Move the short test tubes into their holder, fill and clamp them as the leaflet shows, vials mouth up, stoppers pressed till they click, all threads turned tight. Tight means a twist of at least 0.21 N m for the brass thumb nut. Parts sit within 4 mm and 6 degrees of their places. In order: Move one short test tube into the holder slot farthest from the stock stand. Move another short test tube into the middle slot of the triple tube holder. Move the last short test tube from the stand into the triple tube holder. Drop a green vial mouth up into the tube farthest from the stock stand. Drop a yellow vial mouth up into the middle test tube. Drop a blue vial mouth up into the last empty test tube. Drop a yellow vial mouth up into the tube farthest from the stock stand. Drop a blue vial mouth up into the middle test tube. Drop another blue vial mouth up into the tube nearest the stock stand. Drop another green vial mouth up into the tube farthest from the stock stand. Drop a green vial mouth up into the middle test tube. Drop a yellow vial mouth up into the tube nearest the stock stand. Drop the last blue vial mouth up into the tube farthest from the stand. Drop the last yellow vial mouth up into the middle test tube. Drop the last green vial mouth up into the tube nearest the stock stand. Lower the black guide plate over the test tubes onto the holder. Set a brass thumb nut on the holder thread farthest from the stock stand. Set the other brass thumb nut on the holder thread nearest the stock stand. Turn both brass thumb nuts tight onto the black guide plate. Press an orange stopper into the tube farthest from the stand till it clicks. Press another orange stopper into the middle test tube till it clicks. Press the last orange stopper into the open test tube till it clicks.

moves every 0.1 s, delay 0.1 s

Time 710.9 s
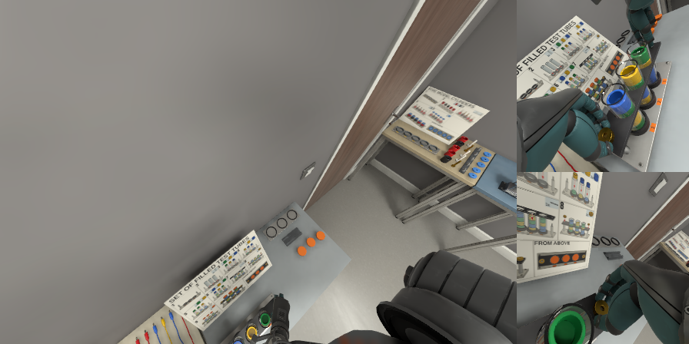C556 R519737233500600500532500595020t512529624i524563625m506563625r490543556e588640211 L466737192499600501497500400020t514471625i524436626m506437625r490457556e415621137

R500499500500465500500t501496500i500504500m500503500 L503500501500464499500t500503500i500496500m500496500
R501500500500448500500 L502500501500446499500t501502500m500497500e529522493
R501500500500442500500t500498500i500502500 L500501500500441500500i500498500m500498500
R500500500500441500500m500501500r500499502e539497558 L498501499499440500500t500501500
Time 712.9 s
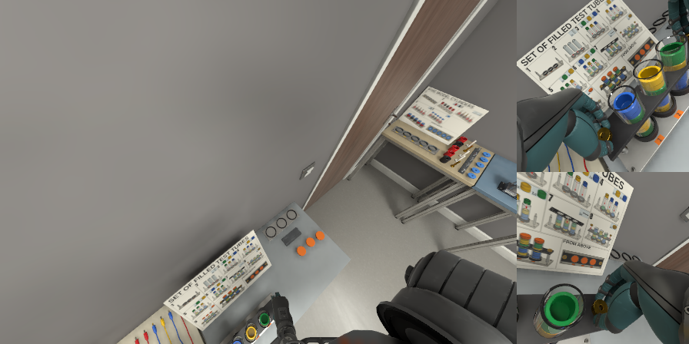C556 R519737233500600499503501600018t513530625i524563626m506562625r490540559e597640218 L467737192500600500526500404019t515469624i524436625m506434625r490458558e420625135

R499499500500524499500 L501499501500523499500i498510497r500499498
Ri498487495r500501499
hold
hold
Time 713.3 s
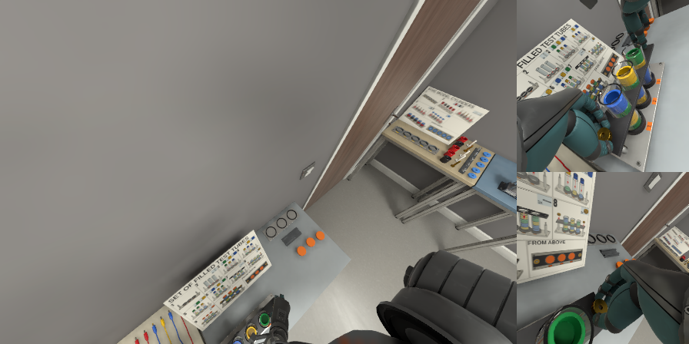C556 R519737233501600499534500594018t514530624i525564626m506562625r490542556e587640209 L467737192500600500495500400019t515469624i524436625m506434625r490457556e414620138

Rt503511497i498493498m500495498 L500499502t501489497i499505499m500504499
R499500501500495501500t500499500i499500500m500499500 L499500501500495500500t501500500i501500500m500501500
R499500502500475501500t500498500i500502500m500502500 L499500502500475500500t500502500i500498500m500498500
R499500501500454500500t500496500i500504500m500504500 L499500502500453500500t500503500i500497500m500496500
R499500501500444500500t501496500i500505500m500506500r500499503e544500546 L500501501500443500500e532524494
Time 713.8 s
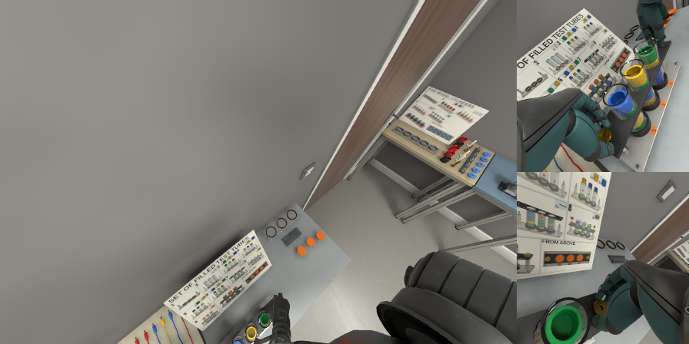C556 R519737233500600499510501599023t514527625i525566626m506564625r490542556e591640212 L467737192501600500520499402024t515472625i524434625m506433625r490457556e416621136

R500500500500442500500i499503500m500505500r500499505 L500501500500442501500i500499500m500501500
R501500500500442500500t501499500m500502500r500498506 L499500500500442501500t500502500m500502500r500501504
R501500499499442500500t500507500i500493500m500495500r500499507e528495565 L500500499499441500500t500498500i500505500m501505500r500503511e540524500
R500500501499442501500m500495500 L499500500499441500500t500499500m501505500r500502510
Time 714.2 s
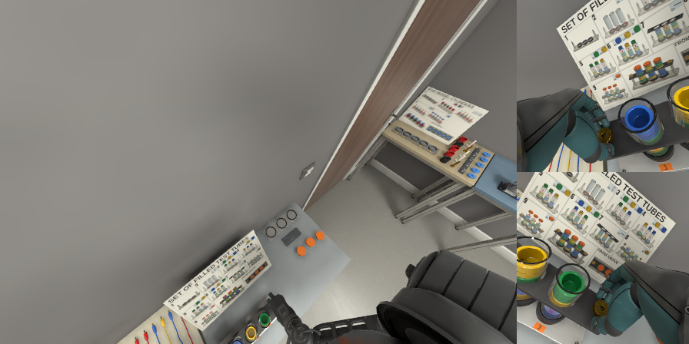C556 R519737232501600500432501573030t515524625i524569626m506569625r490540562e607639233 L467737192501600500586499450026t515474625i524433625m506432625r490458558e430631134

R501500502499446501500i500493500m500495500 L499500501499445501500i500505500m500505500
R502500502499466500500t499501499i500493499m500495500 L500501498499464501500t501498500i499500500m500501500
R501501502499487500500t499506498i499496499m500497499 L500501498499485501500t501490498i499503499m500504498r500500499
R500501500499497500500t500515496i498492497m500495498r500500498 Lt502481495i498507498m500507497r500500497
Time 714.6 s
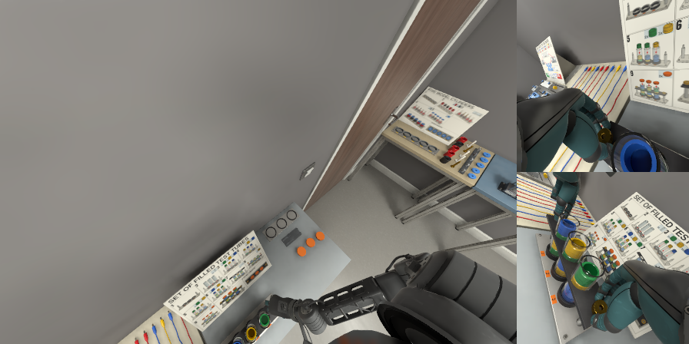C556 R519737233501600500402501519021t516527625i525563626m507564626r490540566e612637258 L467737193501600500599499511023t515473625i524436626m506435626r490460566e445639135

R501501501500503500500t501523493i498490496m499492496r500500497 L500500500500502500500t502477492i498511496m499509496e496500502
R500500501500523500500t501524493i498488496m499490496e502503470 L500500500500523500500t501482494i498510497m499507497r500500497e481493500
R499500501500546500500t501522493r500500497e498505442 L500500500500546500500t501485496i499510497m500506498r500500497
R499500501500558500500r500500497 L500499500500557500500t501486496
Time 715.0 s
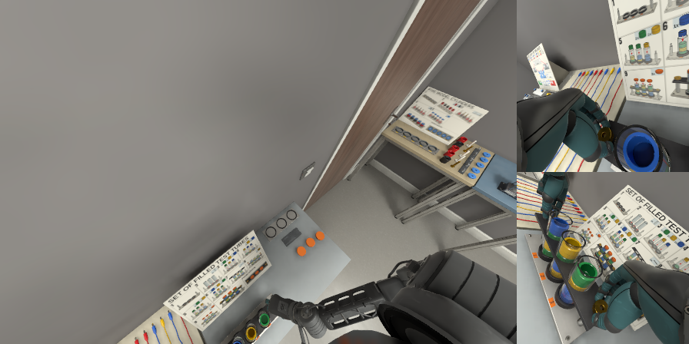C556 R519737232501600499408501539018t516530625i525562626m506564625r490540563e612637254 L467737192501600500599499489019t515470624i523436625m506437625r490460563e442638135

R500500502501559500500 L500499500500559500500t501483495i499511497m500507498r500500497
R500500502501559500500r500501497e468504438 L500499501501560500500t501481494i498512497m499508497e459475501
R500500502501559499500 L501499501501560499500t502479493i498513496m499509496r500499497
R500500502501559499500 L501499501500559499500r500499497
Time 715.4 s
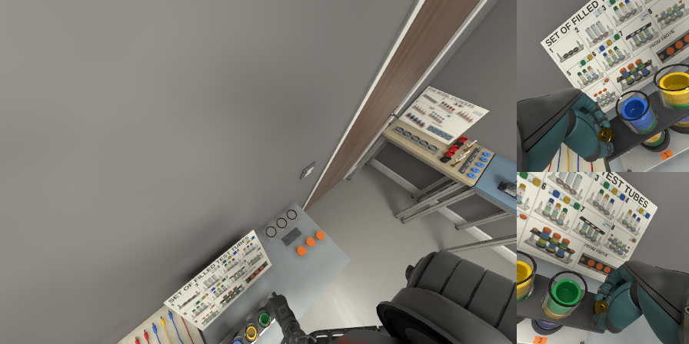C556 R519737233500600499471501596018t515530625i524562626m506564625r490541559e604639225 L467738192500600500556500417019t515471624i524436626m506437625r490460559e426629135

R501500501501555499500t502517495i498492497m500493497r500500498e454502466 L501499500500555499500t501484495i498509497m500506497r500500499e469477509
R501500500500534499500t501506499i499497499m500498499r500499500 L501499500500535499500t500495498i499503499m500502499r500501501
R501500500500507499500t500499500i500501500m500501500r500500501 L502500500500509499500t500501500i500499500m500499500r500501502
R502500500500477500500t501497500i500503500m500503500 L502500500500478499500t499503500i500497500m500497500
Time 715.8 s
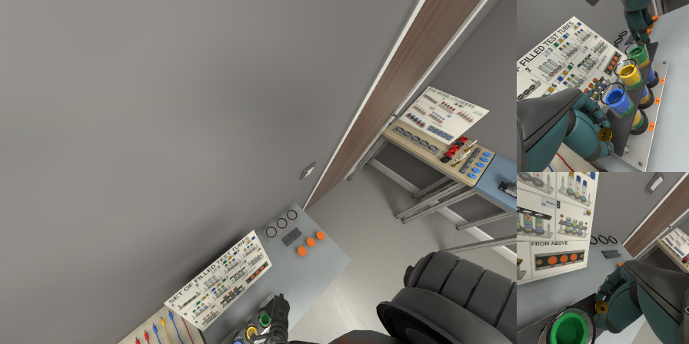C556 R519737233500600499533501594020t515529625i524562626m506565625r490541558e587640211 L466738192500600500497500400020t515471624i524435626m506437625r490460558e414621138

R501500500500454500500t500496500i500505500m500505500 L502500501500454500500t500504500i500496500m500496500
R502500500500444500500e546500547 L503500501500444500500e532524494
R500500500500441500500m500501500 L500500501500442500500t500501500
R499500500500440501500i500502500r500499503 L498500500500441500500
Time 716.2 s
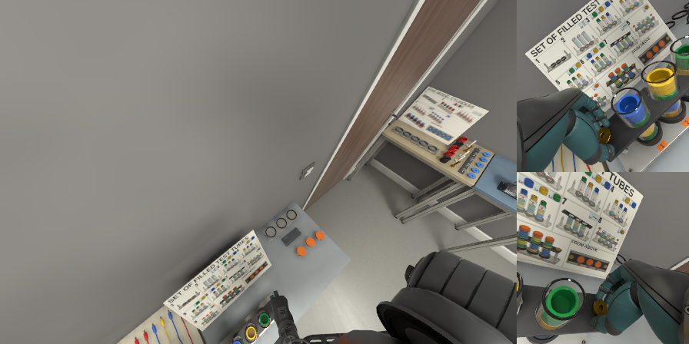C556 R519738233501600500470500595029t515525625i524567626m506569625r490541559e600640222 L467738192501600500558499418028t515475624i524431626m506432625r490460559e422626135

R500500498499441501500t500504500i499494500m500495500r500499507e528494565 L500500499499441500500t500495500i500507499m501504500r500500507e541525501
R501500499499441500500t500503499m500495500 L501500500499441501500t500495500
R500499500499444500500i500494500m500495500 L499500501499445501500t500495500m500504501
R501499499499464501500i500500499m500495500 L501500499499464501500t501497499i499500500m500501500e525512505
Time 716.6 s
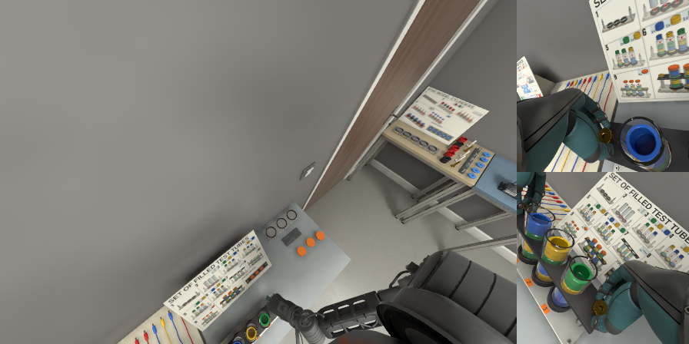C556 R519738233501600501408501540023t515526625i524564626m506565625r490540565e611639248 L467737193501600500599499490022t514472625i525436625m507435625r490460565e439636135

R501499499499485501500m500495500 L500500499499486501500t502489497i498504499m500505498r500500498
Rt499500500m500495500 L500501498500496500500t503482494i498509497m500508496r500500497
R500500498499502500500t501507499i499493499m500497498 L500500499500502500500t502486496i499508498m500506497
R500500497499523500500t502514496i499490498m500494496r500500497e502503471 L500500500500524500500r500500497
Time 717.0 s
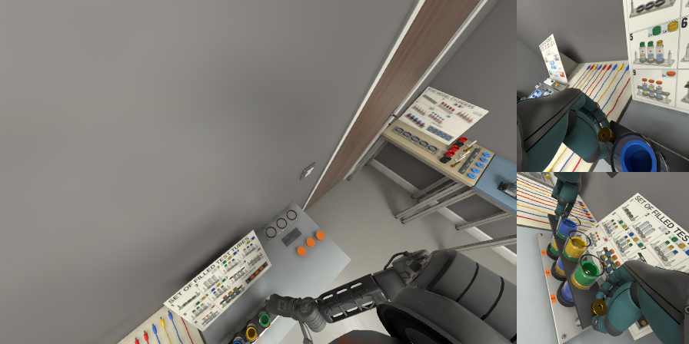C556 R519738233501600500402500519022t515526624i524565625m506561626r490540566e611637260 L467738193501600500599499512020t515471624i524436625m506436625r490460563e445639136

R500500497499545500500t503522494i498488497m500491495 L500500500500546500500r500500497
R500500497500557500500r500500497e490506430 L500499500500557500500
R499499498500559500500t504521494i498488497m500490496r500500497 L500500500500559500500t502486496r500499497
R499499498501560500500t505520494 L500500500501559500500t501487496e459475502
